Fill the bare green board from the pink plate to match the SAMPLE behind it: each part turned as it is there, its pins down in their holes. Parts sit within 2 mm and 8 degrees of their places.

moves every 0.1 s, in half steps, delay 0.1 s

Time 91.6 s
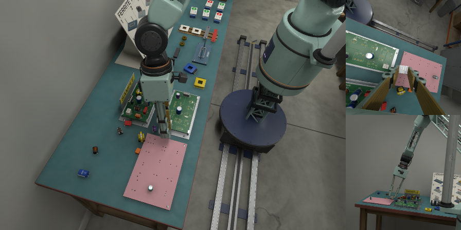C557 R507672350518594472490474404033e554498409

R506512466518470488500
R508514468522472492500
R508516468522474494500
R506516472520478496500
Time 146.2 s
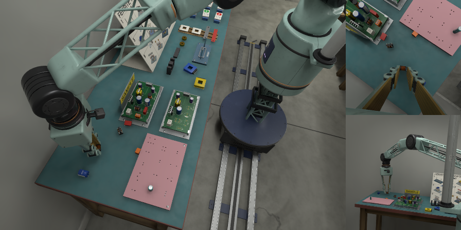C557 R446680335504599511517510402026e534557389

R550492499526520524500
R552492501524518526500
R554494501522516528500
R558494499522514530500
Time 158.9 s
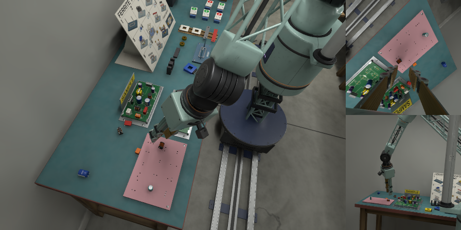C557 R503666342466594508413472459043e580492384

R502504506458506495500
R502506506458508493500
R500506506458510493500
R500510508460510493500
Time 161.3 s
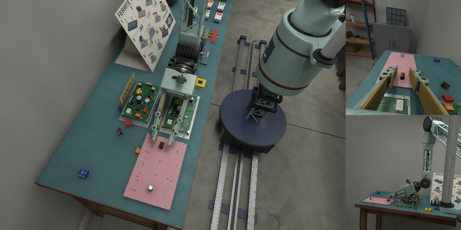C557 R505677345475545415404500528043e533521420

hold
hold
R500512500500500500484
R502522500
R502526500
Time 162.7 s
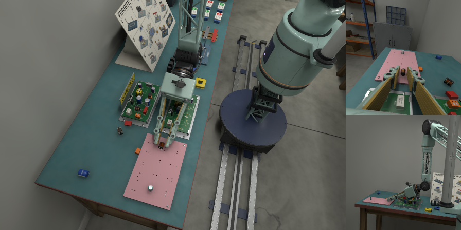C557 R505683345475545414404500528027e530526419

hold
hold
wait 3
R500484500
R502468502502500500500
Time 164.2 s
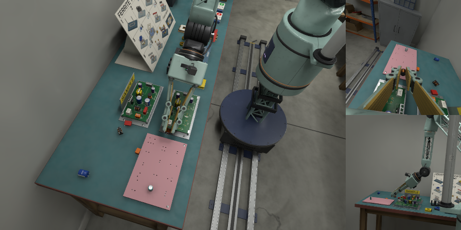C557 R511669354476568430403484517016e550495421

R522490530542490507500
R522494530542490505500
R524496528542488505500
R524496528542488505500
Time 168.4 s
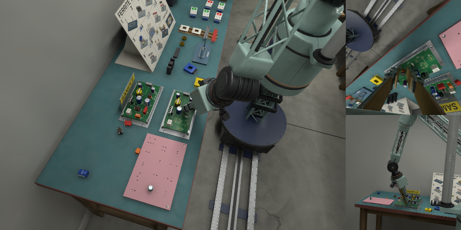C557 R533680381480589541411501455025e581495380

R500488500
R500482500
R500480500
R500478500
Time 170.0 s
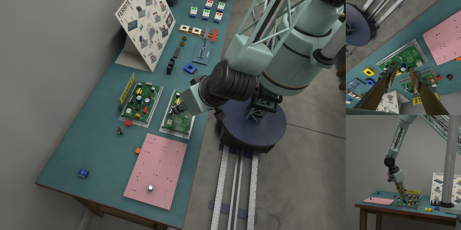C557 R521670372475589539416501445048e581492382

R405502429502474506500
R405504431500474508500
R405504429500472508500
R403506431500472508500
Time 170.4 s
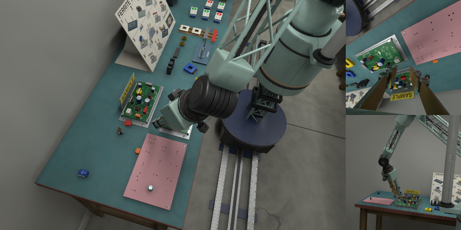C557 R502670358468588537426501433048e576501378

R405506431500472506500
R405506429498472508500
R405508431498472508500
R405508431498472508500
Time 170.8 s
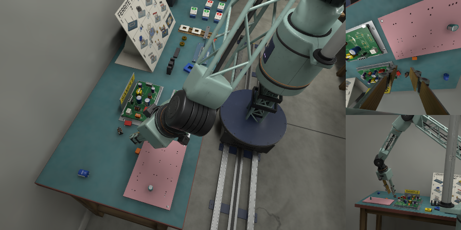C557 R483671344461587532439502421048e571511375

R403510431500472508500
R403510431498472508500
R403510431498472508500
R403510431498472508500
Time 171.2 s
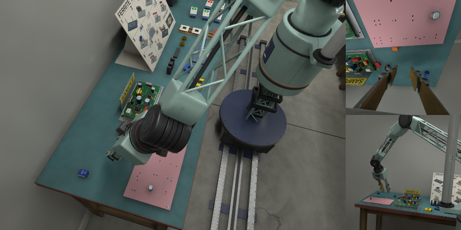C557 R464673330455586525454502411048e564523372

R407514433498472508500
R419514443498476508500
R437512457498482508500
R460508471496488508500
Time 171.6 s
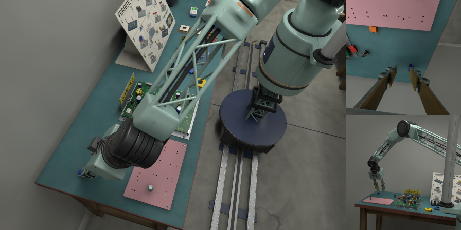C557 R446676318450585518469503405048e558537370

R476508484496492508500
R488504492
hold
hold
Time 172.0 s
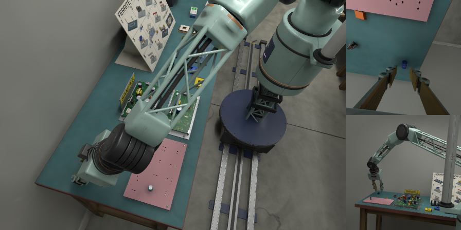C557 R440678314447583515475501403048e556541369

R500498500500498500500
hold
hold
R500506500500500500488
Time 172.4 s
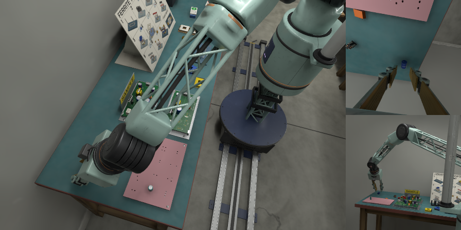C557 R440678313446583514476501403048e556541369

R500512500
R500518500
R500522500
R500522500
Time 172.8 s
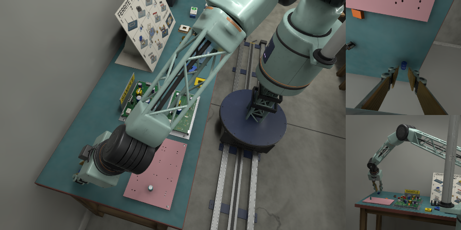C557 R440680313446583514476501403036e556542369

R500520502
R500512500
R500508500
hold
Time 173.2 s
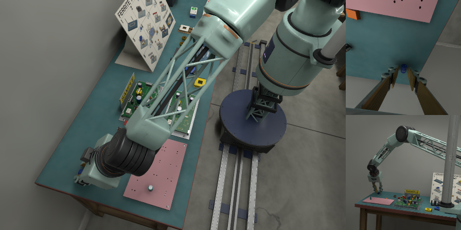C557 R440683313446583514476501403036e555545368

R500500500498500500464
hold
hold
hold
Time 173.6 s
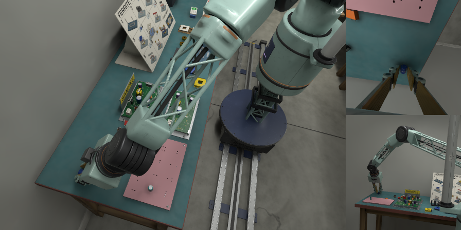C557 R440684313446583514476500403024e555545368

hold
hold
R504488502500502500500
R512474506500506500500
R542466515500518500500
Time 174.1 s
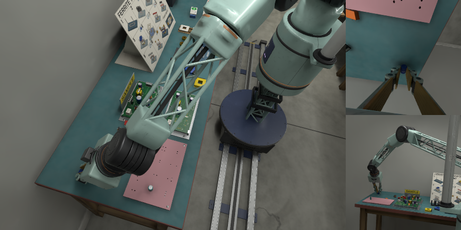C557 R440683313446583514475500403020e555544368

R572474525500530500500
R592482531502538500500
R598488533504542498500
R597492537504544498500
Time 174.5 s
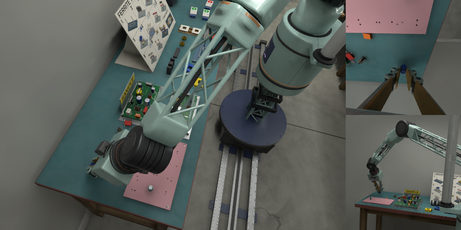C557 R453678318448583521460497409020e561535367

R599496537502544498500
R597496537502544498500
R597498535502544496500
R597502535502544496500
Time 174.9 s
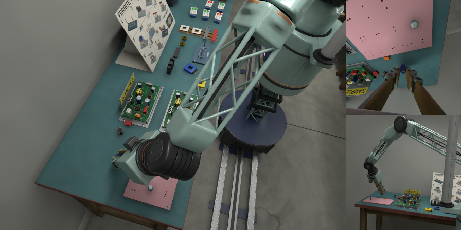C557 R472676325455583534435496424020e569529363

R597502537502544496500
R597502537502544496500
R593504535502542496500
R580506531502536496500
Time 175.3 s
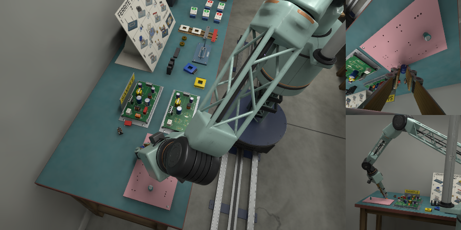C557 R492677332467583545416496446020e574525361

R564508525502530496500
R548510517500524496500
R532512512500518498500
R518514508
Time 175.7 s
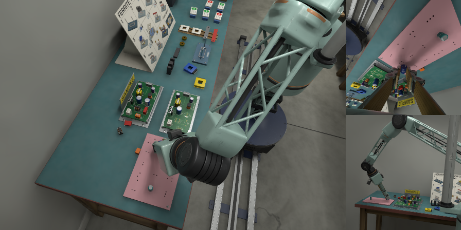C557 R505678338477583550407496464020e576524361

R508516502
R502514500
R500510498
hold
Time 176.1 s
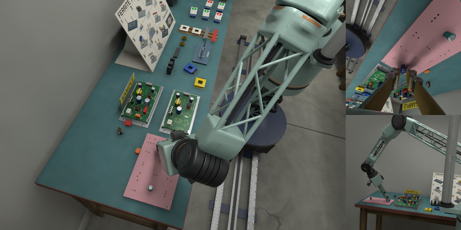C557 R508681339480583552405497468020e576526360

hold
hold
R500500500500500500513
hold
hold
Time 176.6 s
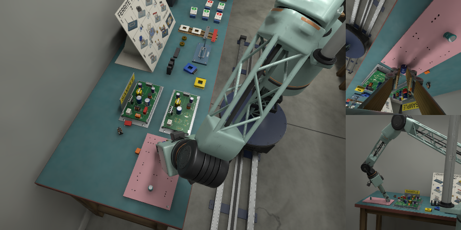C557 R508681338480583551405497468020e576526360

hold
hold
hold
hold
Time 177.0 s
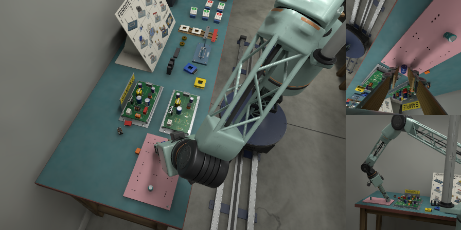C557 R508681338480583551405497468034e576526360

hold
R500486500500498500514
R500472502496496504500
R502468504488490512500
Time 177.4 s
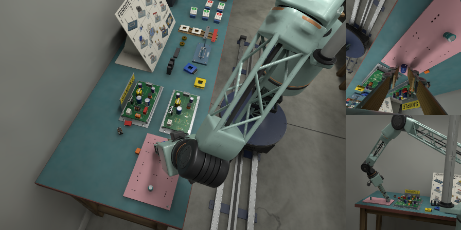C557 R507680338479583551406497467034e576526360

R506476506480484516500
R506484504472480516500
R504486504468480514500
R504488506466484508500
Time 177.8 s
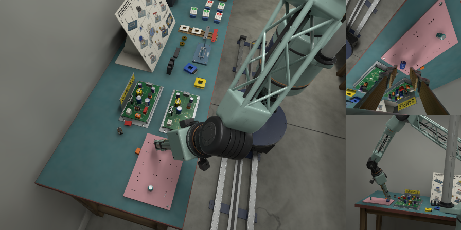C557 R508675339464587535411480458048e582511365

R504490506464486503500
R500490506462488497500
R498492508460492493500
R498494508460494489500
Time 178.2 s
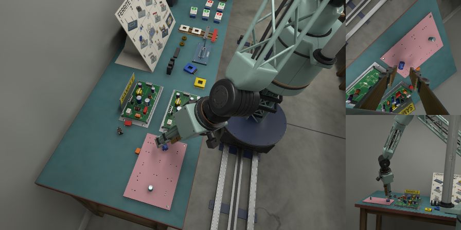C557 R509673340460591509416467456048e583497377

R498496508462496487500
R494498508462496485500
R494500508464498483500
R494502510464500479500
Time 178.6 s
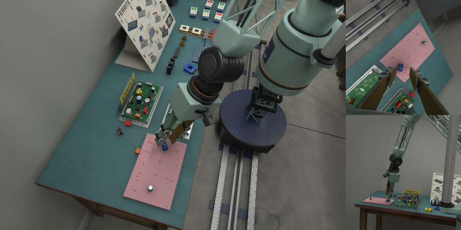C557 R509672341468593484414464463048e577489390

R494500506464500477500
R494502508466498474500
R494504508468498474500
R490504506468498472500
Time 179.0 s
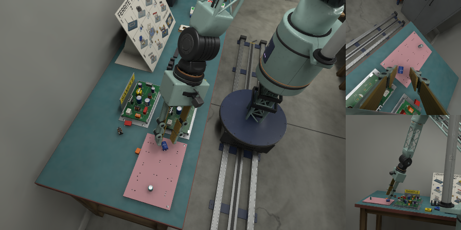C557 R508672342482591463409470471048e567489403

R488504504468498470500
R488506504470496470500
R488506504472494470500
R486506504474492468500
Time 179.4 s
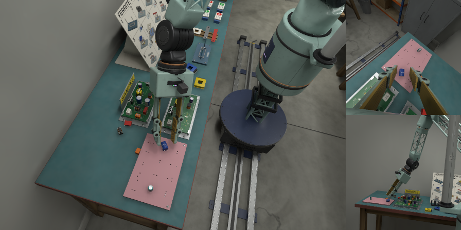C557 R508673343500583445405483474048e555495413

R484508502476490468500
R488510502480492472500
R490510500484492480500
R490508500490494488500
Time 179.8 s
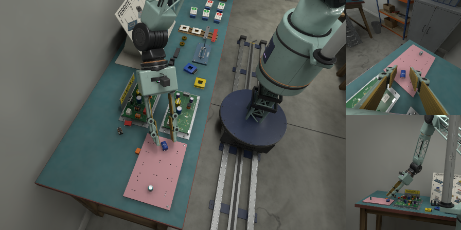C557 R506674344520573435405499470048e542506420

R492506500494496492500
R496504500
R496504500
hold
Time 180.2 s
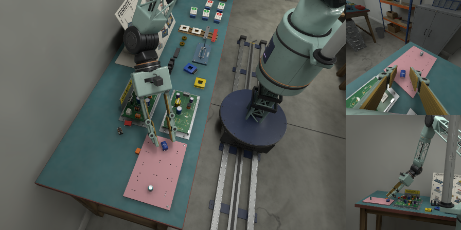C557 R505675344525570433406502467048e537513422

hold
R500500500
hold
R500502500498500500484
R500506500
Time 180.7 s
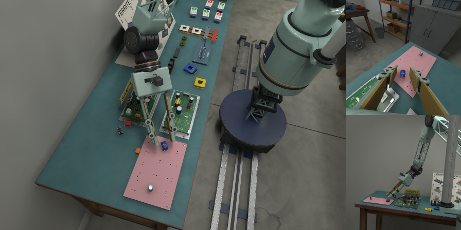C557 R505675344525570432405502467048e537513422

R500512502
R500518500
R500522500
R500522500
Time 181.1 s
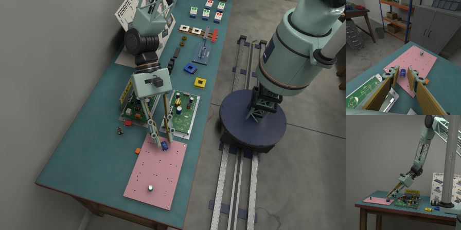C557 R505677344525569432406502467032e536515422

R502518500
R500512500
R500508500
hold
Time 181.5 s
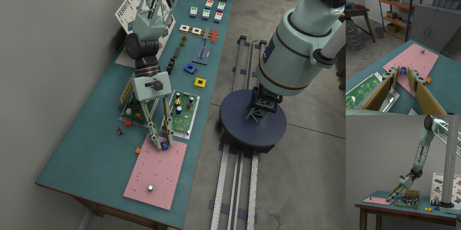C557 R505681344525569432406502467032e534518422

R500502500500500500468
hold
hold
hold
hold
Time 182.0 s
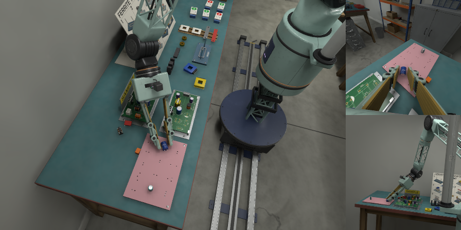C557 R505682344525569432406502467031e534518421

hold
hold
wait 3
R502486502502500502500
R504472506504500506500
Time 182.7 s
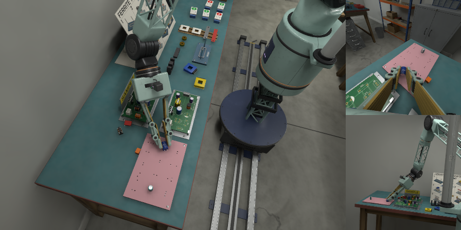C557 R505682344525569432406502467020e534518421

R512466514512496516500
R518474520522494526500
R524482522528492530500
R524486524528490532500
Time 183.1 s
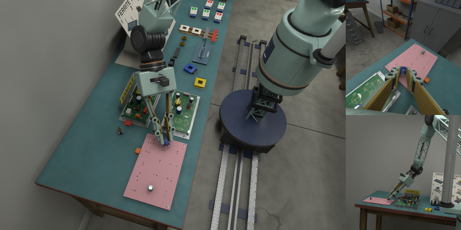C557 R507676346519575437406494466020e541508421

R522490524528488530500
R524490524528488530500
R524492524530488530500
R524494524530488530500
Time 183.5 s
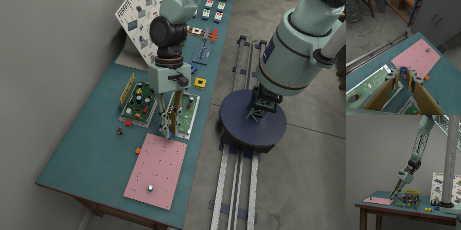C557 R512674351505587452411482457020e554494416

R524496522530486530500
R524498522528484530500
R524498524528484528500
R526500526528484528500
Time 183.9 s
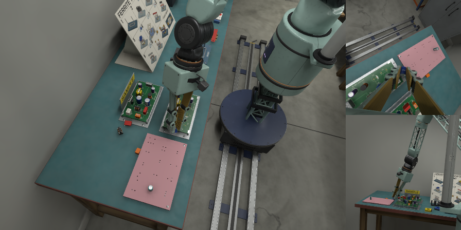C557 R516672356490594468421473445020e566485410

R526502524528484528500
R528506524528484528500
R526508526528482528500
R524506526528482528500
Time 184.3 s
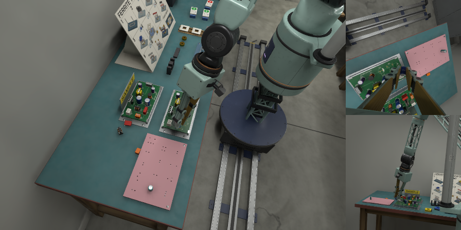C557 R521672361475595484434471431020e576482402

R530512532530482524500
R524506524530480526500
R524508524530482526500
R522506526530482524500
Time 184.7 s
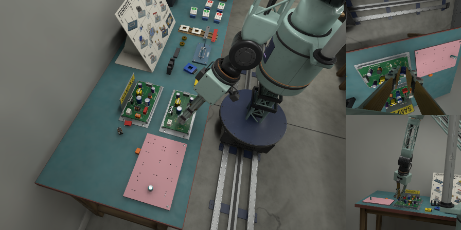C557 R525672365460592496449474418020e584482393

R522506524530480524500
R520508524530480522500
R522508522530480524500
R520510524528480522500
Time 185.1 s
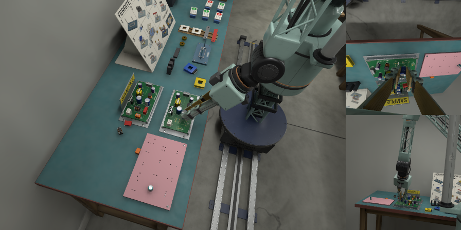C557 R530673370446584506465484408020e590487382

R516510518524482518500
R512510514520488514500
R508510508514492510500
R506508506508496506500
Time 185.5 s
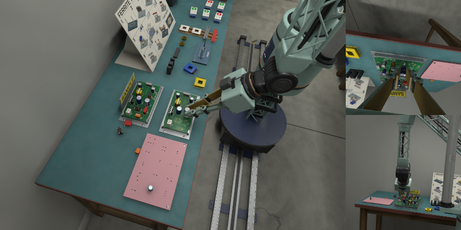C557 R533675374435575512478497402020e593494371

R502506504504498502500
hold
hold
R500504500502498500500
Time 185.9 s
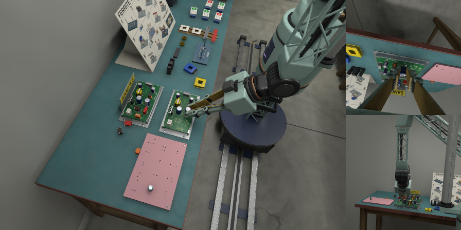C557 R534676375433573513480500402020e594497368

R500508500502496500500
R500510500
R500510500500498500500
R502508500
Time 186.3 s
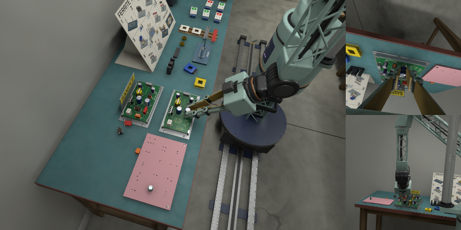C557 R534677375432572513482501402020e593498367

R500508500
hold
hold
hold
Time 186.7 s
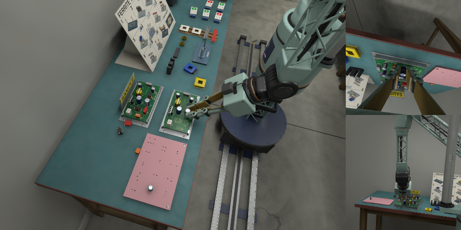C557 R534679375432572513482501402020e593500366

R500502500
R500504500500500500510
R500504500500500500506
hold
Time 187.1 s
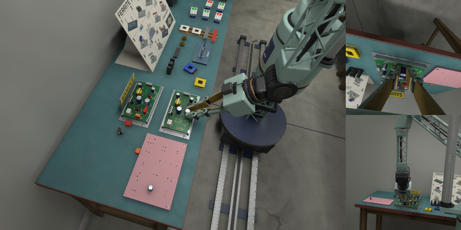C557 R534679375432573513482501402020e593500366

hold
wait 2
R500492500
R500484500500500500519
R500470500
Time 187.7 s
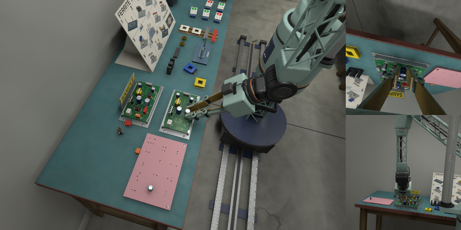C557 R534679375432573513482501402026e593500366

R498462498
R486454490500502498500
R470454476498504498500
R445468459498506496500
